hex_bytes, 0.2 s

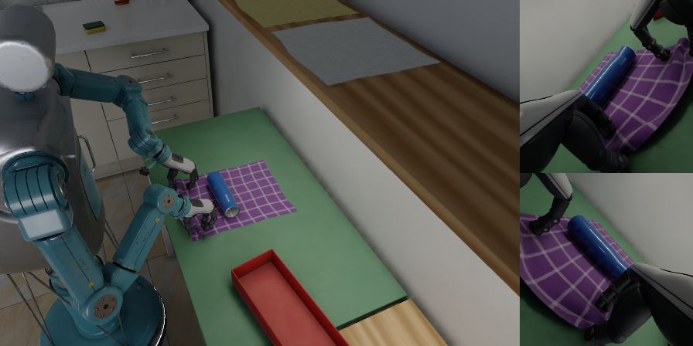R -162 923 764, 2 100 1, 86 -3 52, 30, tips 15 5 124, 21 48 125, 4 52 125. L -236 924 934, 2 100 0, -99 2 -15, 34, tips 15 -3 124, 21 -53 125, 4 -53 125. Base. Camera 938, 1 68 74, 100 -1 0

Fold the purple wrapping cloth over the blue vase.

7F68237F6800800800BE88008008008008008008007D67FE8017D87FF800800800B0A8008008007FE8317F680182F7F5800800800
